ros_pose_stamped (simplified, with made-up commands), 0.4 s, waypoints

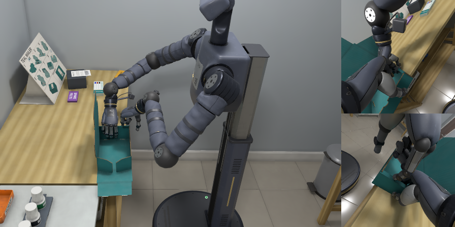R 477 -84 832, 1 0 -100, -2 100 0, 3, tips 17 35 123, 25 53 125, 5 54 125, -12 58 120, -27 55 109. L 399 -72 895, 3 -3 -100, -89 46 -4, 42, tips 15 -7 125, 13 -85 125, 6 -43 74, -9 -40 66, -21 -39 60. Base. Camera 396 1326 1880, -11 -83 -54, -99 9 7
right_pose: {position: {x: 0.4775, y: -0.0839, z: 0.8322}, orientation: {x: -0.010, y: 1.000, z: 0.001, w: 0.004}}
right_gripper: {position: 0.0034}
right_thumb: {thumb_x: 0.0175, thumb_y: 0.0349, thumb_z: 0.1232}
right_index: {index_x: 0.0253, index_y: 0.0527, index_z: 0.1252}
right_middle: {middle_x: 0.0046, middle_y: 0.0540, middle_z: 0.1250}
right_ring: {ring_x: -0.0125, ring_y: 0.0580, ring_z: 0.1199}
right_little: {little_x: -0.0271, little_y: 0.0553, little_z: 0.1086}
left_pose: {position: {x: 0.3985, y: -0.0715, z: 0.8946}, orientation: {x: -0.520, y: 0.854, z: -0.020, w: 0.008}}
left_gripper: {position: 0.0424}
left_thumb: {thumb_x: 0.0152, thumb_y: -0.0067, thumb_z: 0.1247}
left_index: {index_x: 0.0135, index_y: -0.0846, index_z: 0.1252}
left_middle: {middle_x: 0.0063, middle_y: -0.0434, middle_z: 0.0741}
left_ring: {ring_x: -0.0095, ring_y: -0.0397, ring_z: 0.0665}
left_little: {little_x: -0.0212, little_y: -0.0391, little_z: 0.0597}
base: {forward: 0.0000, left: 0.0000, turn_left: 0.000}

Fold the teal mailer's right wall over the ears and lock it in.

right_pose: {position: {x: 0.4778, y: -0.0844, z: 0.8270}, orientation: {x: -0.011, y: 1.000, z: 0.001, w: 0.000}}
right_gripper: {position: 0.0000}
right_thumb: {thumb_x: 0.0178, thumb_y: 0.0619, thumb_z: 0.1112}
right_index: {index_x: 0.0199, index_y: 0.0372, index_z: 0.1189}
right_middle: {middle_x: 0.0048, middle_y: 0.0448, middle_z: 0.1203}
right_ring: {ring_x: -0.0125, ring_y: 0.0578, ring_z: 0.1199}
right_little: {little_x: -0.0272, little_y: 0.0551, little_z: 0.1088}
left_pose: {position: {x: 0.3987, y: -0.0684, z: 0.8726}, orientation: {x: -0.521, y: 0.854, z: 0.000, w: -0.001}}
left_gripper: {position: 0.0440}
left_thumb: {thumb_x: 0.0151, thumb_y: -0.0068, thumb_z: 0.1247}
left_index: {index_x: 0.0155, index_y: -0.0876, index_z: 0.1262}
left_middle: {middle_x: 0.0063, middle_y: -0.0435, middle_z: 0.0742}
left_little: {little_x: -0.0206, little_y: -0.0391, little_z: 0.0592}
